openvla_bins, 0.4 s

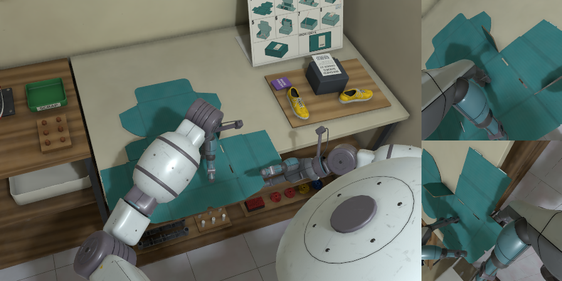R 156 112 1329, -97 21 -14, -7 27 96, 119, tips 21 -14 152, 30 129 154, 6 130 155. L -16 80 1367, 5 88 46, 25 44 -86, 119, tips 21 14 152, 30 -130 154, 6 -129 154. Base. Camera 1995, 7 -60 -80

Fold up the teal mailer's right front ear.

109 116 99 128 128 128 255 128 128 128 128 129 127 128 128 128 128 128 128 128 128 128 255 128 128 128 128 128 128 128 128 128 128 128 128
